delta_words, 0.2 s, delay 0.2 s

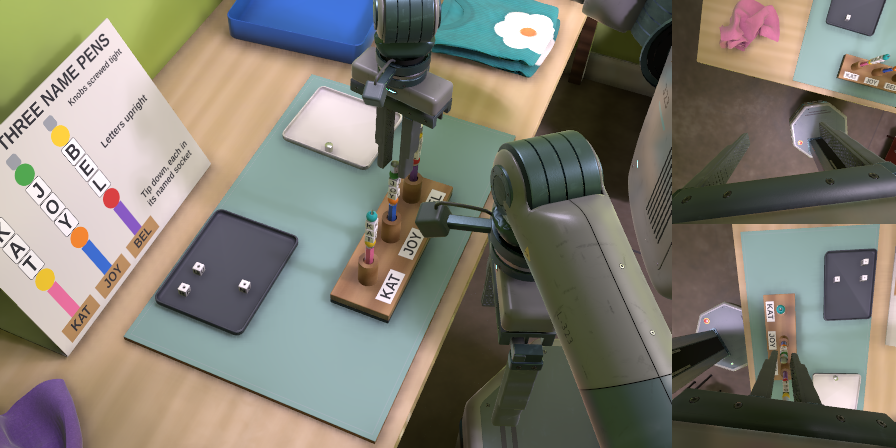R 84 900 862, 0 100 0, -81 0 58, 24. L 165 766 466, 0 100 0, 3 0 100, 128. Base. Camera 1098, 0 77 64, 100 0 0

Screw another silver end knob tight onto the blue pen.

R right 1 down 1 cw 18 close 13 L right 0 B500500500
